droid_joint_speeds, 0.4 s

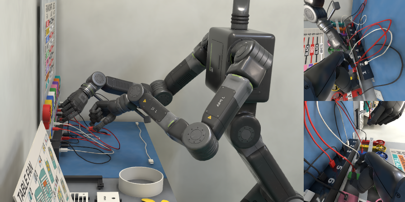R joints 39 16 -22 74 59 -55 -101, 647 -123 101, 77 3 -64, -4 100 0, 2, tips 17 35 106, 19 59 108, 7 46 62, -11 43 56, -23 42 51. L joints 36 24 -52 108 10 -59 -25, 531 50 119, 71 26 -65, -35 94 0, 5, tips 16 -33 107, 20 -60 107, 6 -45 62, -10 -43 56, -22 -42 51. Torso joints 338. Base. Camera 551 1601 601, -15 -96 -23, -99 14 6

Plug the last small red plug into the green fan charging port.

[0.07, -0.03, 0.04, -0.17, 0.17, 0.02, -0.16, 1.00, 0.000, 0.000, 0.000, 0.000, 0.000, 0.000, 0.000, 0.000, 0.000, 0.000, 0.000, 0.000, 0.000, 0.000, 0.000, 0.00, 0.00, 0.00, 0.00, 0.00, 0.00, 0.00, 1.00, 0.000, 0.000, 0.000, 0.000, 0.000, 0.000, 0.000, 0.000, 0.000, 0.000, 0.000, 0.000, 0.000, 0.000, 0.000, 0.000, 0.000, 0.000, 0.000]
